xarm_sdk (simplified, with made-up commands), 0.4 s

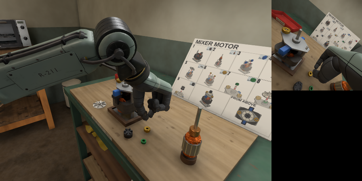R 678 9 81, 0 0 -100, 92 40 1, 0, tips 21 47 145, 22 68 146, 8 52 86, -13 49 76. Camera 524 -346 350, 27 86 -43, 96 -29 2
arm.set_servo_cartesian([678.0, 8.5, 81.0, 179.7, -0.1, 113.6])
arm.set_gripper_position(0)
arm.move_thumb(20.7, 46.8, 145.1)
arm.move_index(22.2, 68.2, 146.5)
arm.move_middle(7.8, 52.0, 85.6)
arm.move_ring(-13.2, 48.8, 76.5)

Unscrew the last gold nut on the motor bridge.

arm.set_servo_cartesian([667.0, 35.1, 152.4, 180.0, 0.2, 98.6])
arm.set_gripper_position(102)
arm.move_thumb(19.1, 33.1, 148.6)
arm.move_index(20.2, 79.4, 150.1)
arm.move_middle(7.9, 52.1, 89.5)
arm.move_ring(-13.2, 48.8, 79.5)
